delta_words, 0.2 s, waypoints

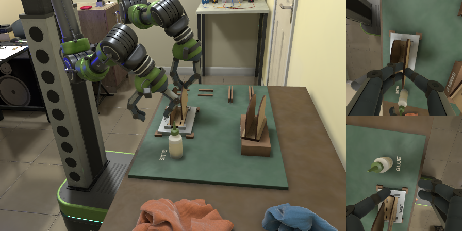R -77 440 773, 0 100 1, -100 0 -4, 51, tips 0 -34 131, 12 33 132, -12 33 132. L 13 407 926, -13 99 3, 98 13 -17, 0, tips 0 7 145, 12 -7 146, -12 -7 147. Base. Camera 561, -3 49 87, 100 5 0

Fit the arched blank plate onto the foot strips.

R right 0t500500500i500500501m500500500 L left 8 down 9 near 5 tipaway 0t500476486i500519490m500522489 B500500500
